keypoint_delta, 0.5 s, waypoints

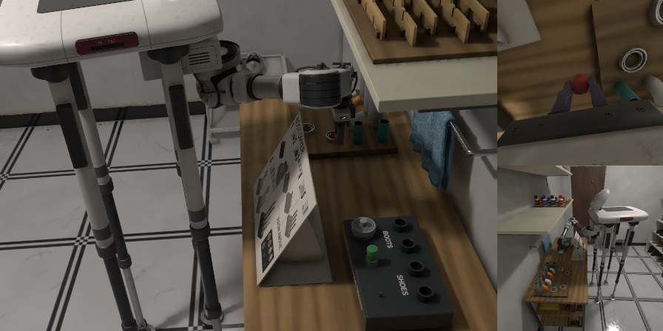R 220 975 1491, 0 100 1, -2 -1 100, 31. Base. Camera 1091, -4 58 81, 100 7 0

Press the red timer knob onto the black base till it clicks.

R533489303499500509500500489
